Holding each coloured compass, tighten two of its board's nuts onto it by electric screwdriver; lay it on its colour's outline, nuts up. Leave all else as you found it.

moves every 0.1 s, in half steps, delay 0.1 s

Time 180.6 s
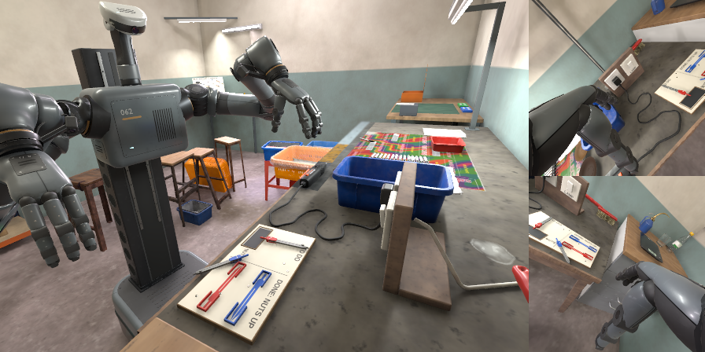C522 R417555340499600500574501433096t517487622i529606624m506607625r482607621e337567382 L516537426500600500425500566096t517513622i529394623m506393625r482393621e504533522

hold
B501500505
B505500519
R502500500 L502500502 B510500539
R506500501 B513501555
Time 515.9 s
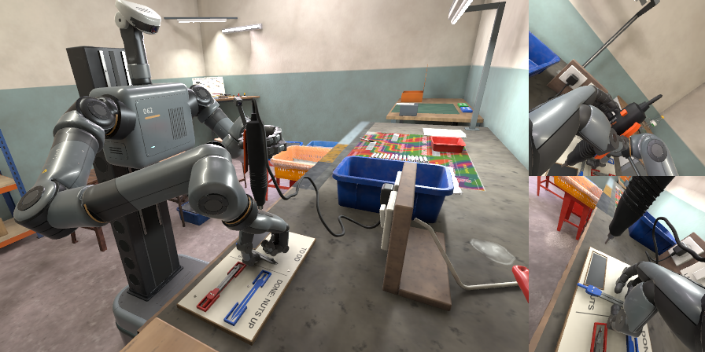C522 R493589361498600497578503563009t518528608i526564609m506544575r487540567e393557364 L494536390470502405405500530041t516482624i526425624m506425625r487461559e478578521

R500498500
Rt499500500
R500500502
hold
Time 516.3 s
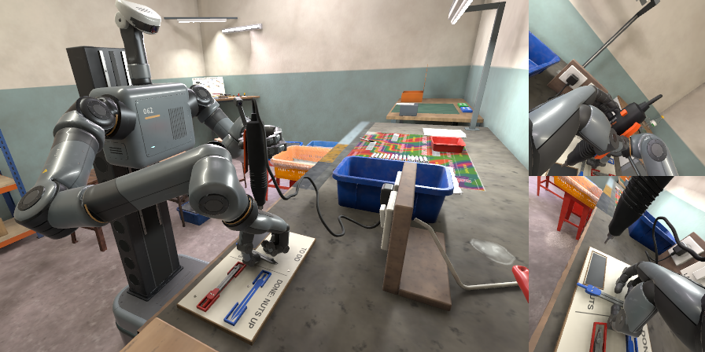C522 R493589361498600498578503563009t517528608i526564609m506544575r487540567e393557364 L494536390470502405405500530041t516482624i526425624m506425625r487461559e478578521

hold
hold
Rt501501500
hold
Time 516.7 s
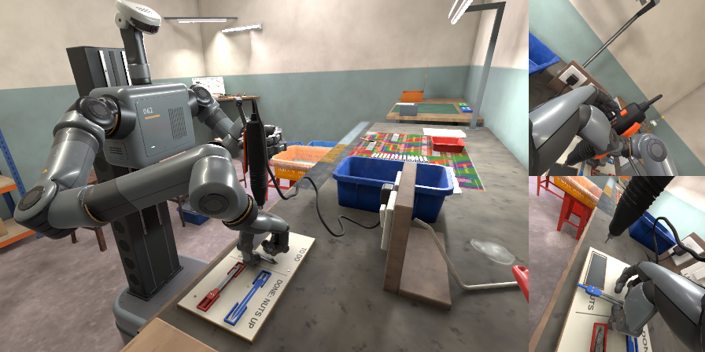C522 R493589361498600498578503563009t517528608i526564609m506544575r487540567e393557364 L494536390470502405405500530041t516482624i526425624m506425625r487461559e478578521

Ri500501501
hold
hold
hold
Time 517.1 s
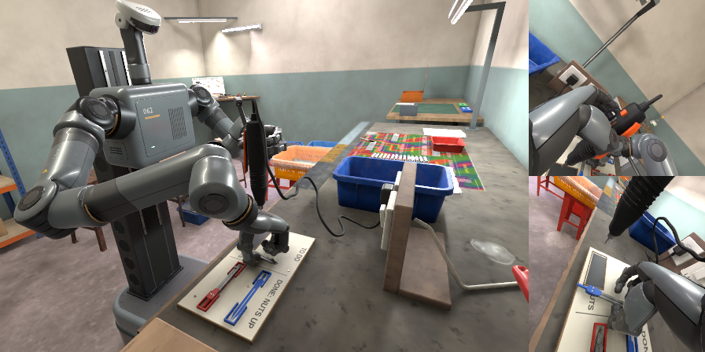C522 R493589361498600498578503563009t518528608i526564609m506544575r487540567e393557364 L494536390470502405405500530041t516482624i526425624m506425625r487461559e478578521

hold
hold
Rt500499500
hold
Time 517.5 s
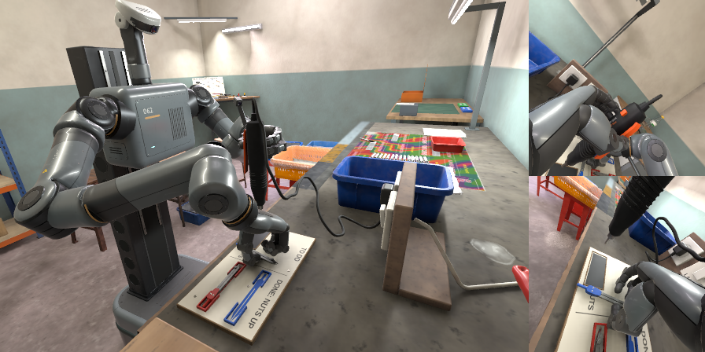C522 R493589361498600498578503563009t518528608i526564609m506544575r487540567e393557364 L494536390470502405405500530041t516482624i526425624m506425625r487461559e478578521

Ri500502501
hold
hold
hold
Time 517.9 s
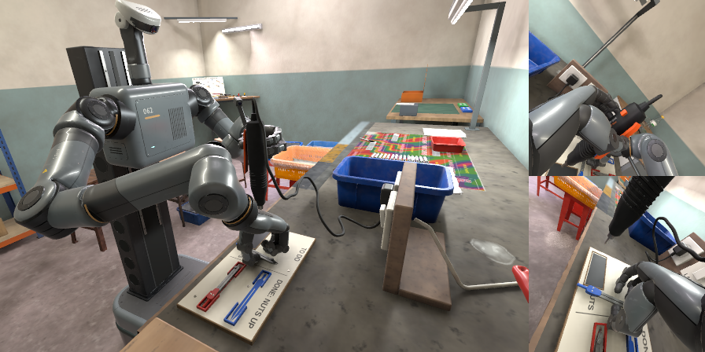C522 R493589361498600498578503563010t518528608i526564609m506544575r487540567e393557364 L494536390470502405405500530041t516482624i526425624m506425625r487461559e478578521

hold
hold
hold
hold
